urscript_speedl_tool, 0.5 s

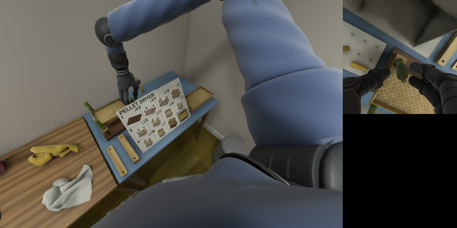R -240 509 493, -1 100 -5, -36 -6 -93, 36, tips 0 -30 176, 15 29 178, -15 29 178. Base. Camera 1479, 0 80 60, 100 0 0

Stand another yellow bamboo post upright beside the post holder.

speedl(in_tool([-0.020, -0.055, -0.112, -0.01, -0.01, 0.61]), a=5)
rq_move(199)
set_thumb([0.000, 0.005, 0.000])
set_index([0.000, -0.004, 0.000])
set_middle([0.000, -0.007, 0.000])
set_base([0.000, 0.000, 0.000])
